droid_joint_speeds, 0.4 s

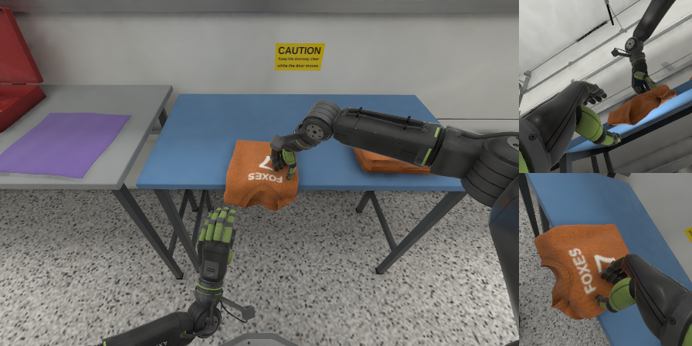R joints 84 29 -94 84 75 -55 28, 562 -68 788, -13 -3 -99, 84 53 -13, 34, tips 15 22 124, 21 71 126, 4 71 125, -12 72 121, -27 74 109. L joints 8 29 -67 90 -119 -73 133, 418 73 741, 98 -21 -6, -5 2 -100, 80, tips 15 1 124, 21 -94 126, 4 -94 126, -12 -95 121, -27 -95 107. Torso joints 304. Base. Head 0 47. Camera 101 0 1272, 68 0 -73, 0 -100 0

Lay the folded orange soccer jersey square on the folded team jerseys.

[0.00, 0.00, 0.00, 0.00, 0.00, 0.00, 0.00, 0.64, 0.000, 0.000, 0.000, 0.000, 0.000, -0.003, 0.000, 0.000, 0.000, 0.000, 0.000, 0.000, 0.000, 0.000, 0.000, 0.04, -0.01, 0.01, -0.03, 0.02, 0.03, 0.02, 0.17, 0.000, 0.000, 0.000, 0.000, 0.000, 0.000, 0.000, 0.000, 0.000, 0.000, 0.000, 0.000, 0.000, 0.000, 0.000, 0.000, 0.000, 0.000, 0.000, 0.00, 0.00]
